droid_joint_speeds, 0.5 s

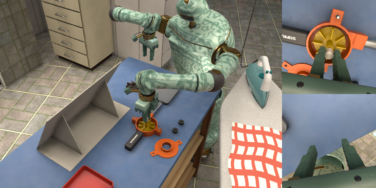R joints 130 34 -77 129 -106 121 -125, 403 -105 912, 1 0 -100, 3 -100 0, 48. L joints 126 29 -93 60 -125 124 98, 694 247 889, 0 1 -100, -94 -33 -1, 15. Torso joints 104. Base. Camera 1200 868 1722, -46 -60 -66, -79 61 0

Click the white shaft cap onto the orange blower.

[0.00, 0.00, 0.00, 0.00, 0.00, 0.00, 0.00, 0.57, -0.04, 0.02, 0.02, 0.04, 0.00, -0.04, 0.04, 1.00, 0.000, 0.000, 0.000, 0.000]
